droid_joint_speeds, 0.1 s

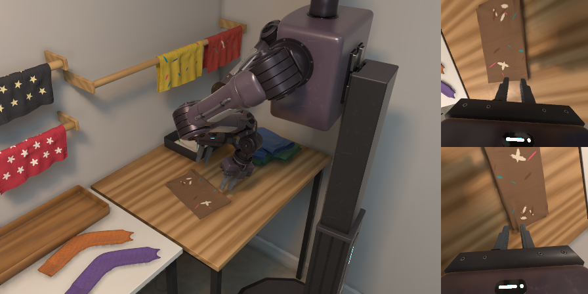R joints 69 27 -120 79 -29 -6 -7, 473 -72 880, 13 31 -94, 52 79 33, 24. L joints 51 5 -112 87 -75 -57 145, 305 21 879, 32 18 -93, -52 -79 -33, 24. Torso joints 944. Base. Camera -278 1060 1822, 43 -72 -54, -85 -52 3

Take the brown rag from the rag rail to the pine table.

[-0.12, 0.13, 0.18, 0.36, -0.12, -0.43, 0.60, 0.78, 0.28, 0.29, -0.19, 0.38, 0.34, 0.18, -0.69, 0.78, 0.000, 0.000, 0.000, 0.00]
